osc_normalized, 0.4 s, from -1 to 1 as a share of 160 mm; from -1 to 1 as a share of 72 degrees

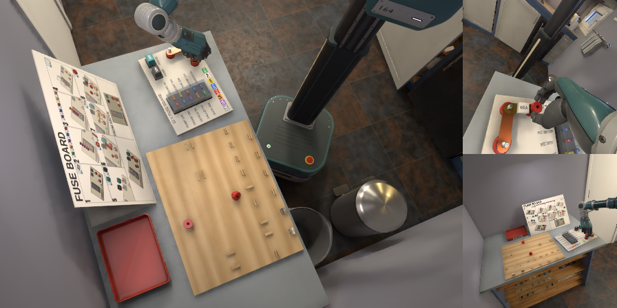R 186 -485 65, -3 3 -100, -37 93 4, 24, tips 15 27 125, 24 66 125, 7 66 125, -10 40 66, -22 39 59. Base. Camera 796 -244 1045, -32 -2 -95, -31 95 8

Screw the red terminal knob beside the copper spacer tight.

[0.004, 0.000, -0.002, -0.003, -0.004, -0.058, 0.86, 0.009, 0.063, -0.024, -0.006, -0.009, -0.005, -0.006, -0.025, -0.017, 0.000, 0.001, -0.019, 0.004, 0.000, -0.020, 0.000, 0.000, 0.000]
